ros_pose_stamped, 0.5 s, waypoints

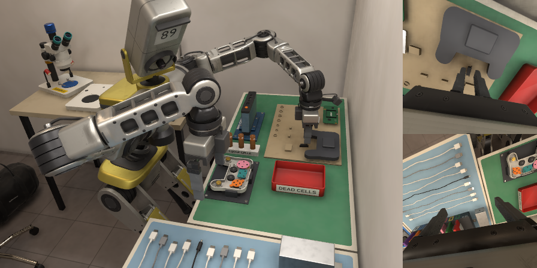R 354 -317 247, 0 0 -100, 0 100 0, 110. L 491 183 44, 0 1 -100, 22 -98 -1, 20. Base. Camera 607 -848 738, -37 75 -54, 92 39 -9
right_pose: {position: {x: 0.3537, y: -0.3174, z: 0.2470}, orientation: {x: 0.000, y: -1.000, z: 0.000, w: 0.000}}
right_gripper: {position: 0.1100}
left_pose: {position: {x: 0.4911, y: 0.1830, z: 0.0438}, orientation: {x: -0.994, y: -0.110, z: 0.001, w: 0.003}}
left_gripper: {position: 0.0201}
base: {forward: 0.0000, left: 0.0000, turn_left: 0.000}

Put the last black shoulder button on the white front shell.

right_pose: {position: {x: 0.3536, y: -0.3175, z: 0.2470}, orientation: {x: 0.000, y: -1.000, z: 0.000, w: 0.000}}
left_pose: {position: {x: 0.4899, y: 0.1846, z: 0.0244}, orientation: {x: -0.994, y: -0.110, z: 0.001, w: 0.003}}
